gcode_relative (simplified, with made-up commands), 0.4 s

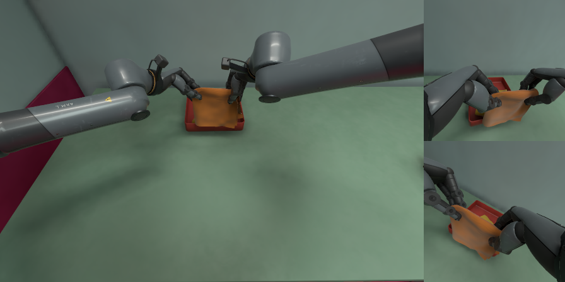R 633 -59 164, -2 23 -97, 100 5 -1, 1, tips 17 40 122, 24 57 124, 6 58 124, -13 52 121. L 639 43 181, 3 -75 -66, -100 -4 -1, 0, tips 17 -34 125, 24 -51 125, 6 -50 126, -13 -48 121. Base. Head 0 49. Camera 128 0 537, 66 0 -75, 0 -100 0

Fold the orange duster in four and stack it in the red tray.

T1 G91 G1 X-11.3 Y-0.7 Z-1.7 A0.0 B0.0 C0.0 S0.0
T2 G91 G1 X-10.6 Y0.0 Z-1.8
